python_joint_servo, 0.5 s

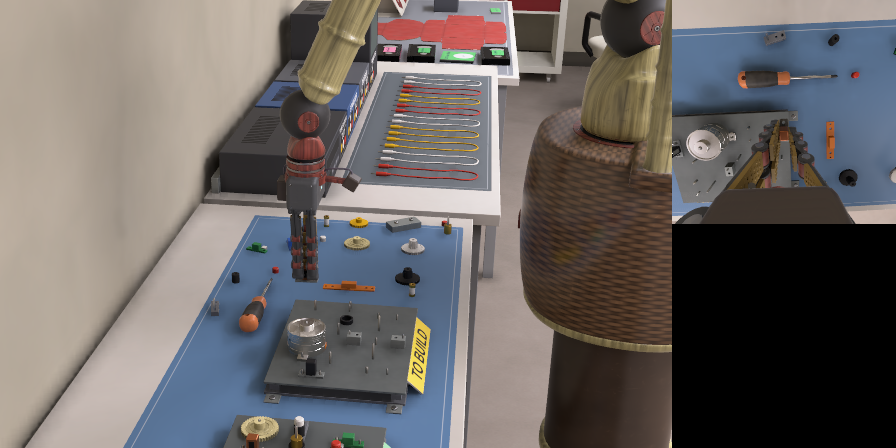R joints -27 33 38 85 -2 24 19, 533 256 99, 1 -2 -100, 19 -98 2, 13. Torso joints 433. Base. Camera -23 1661 847, 31 -86 -41, -94 -34 0
arm.servo_j([-0.479, 0.575, 0.658, 1.476, -0.041, 0.427, 0.324])
arm.gripper.move(0.013)
torso.move(0.433)
base.move(0.000, 0.000, 0.000)

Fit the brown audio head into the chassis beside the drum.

arm.servo_j([-0.603, 0.624, 0.662, 1.439, -0.001, 0.410, 0.410])
arm.gripper.move(0.007)
